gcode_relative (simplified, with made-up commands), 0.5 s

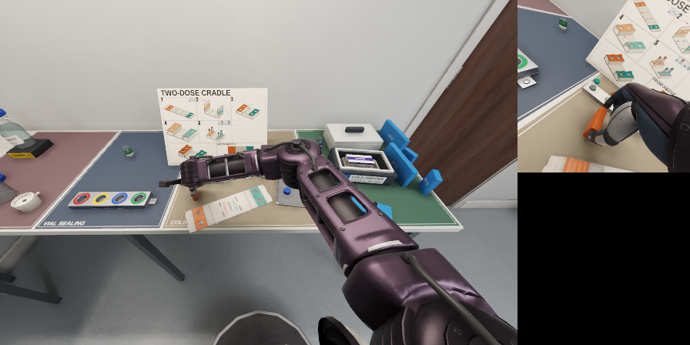R 578 93 42, 2 20 -98, 100 -7 0, 26, tips 13 11 105, 13 62 105, 5 37 60, -8 34 53, -18 33 49. Base. Camera 129 -22 549, 66 -18 -72, -26 -96 0

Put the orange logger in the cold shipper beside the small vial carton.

G91 G1 X1.3 Y-7.3 Z63.5 A0.2 B0.4 C0.5 S10.9
M100 (thumb) 0.0 2.5 -0.1
M100 (index) 0.3 -1.7 -0.3
M100 (middle) 0.0 0.1 -4.3
M100 (ring) 0.0 0.0 -1.2
M100 (little) -0.1 0.0 -2.7
